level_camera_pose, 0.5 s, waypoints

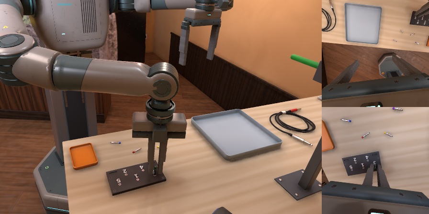R 17 464 481, 0 100 0, 100 0 7, 14. L 147 253 819, 0 100 0, -80 0 -60, 128. Camera 499, 3 49 87, 100 -7 0
R504616370500600500600500507014 L537563455500600500420500440128

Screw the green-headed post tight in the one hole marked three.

R504616370499600500527500596014
